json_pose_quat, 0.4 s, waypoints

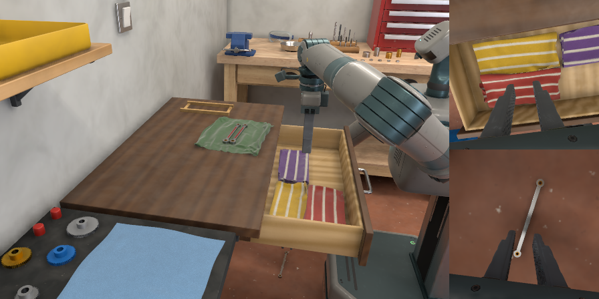R 449 -251 99, 3 14 -99, 100 5 3, 30. L 428 230 881, -3 2 -100, -1 -100 -2, 30. Base. Camera 461 1190 1333, 19 -88 -45, -98 -21 1
{"right": {"position": [0.449, -0.251, 0.099], "rotation": [0.038, -0.688, -0.723, -0.058], "gripper": 0.030}, "left": {"position": [0.428, 0.230, 0.881], "rotation": [0.009, -1.000, 0.004, 0.016], "gripper": 0.030}, "base": [0.000, 0.000, 0.000]}

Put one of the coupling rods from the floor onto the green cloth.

{"right": {"position": [0.456, -0.230, 0.062], "rotation": [0.039, -0.744, -0.666, -0.044]}}
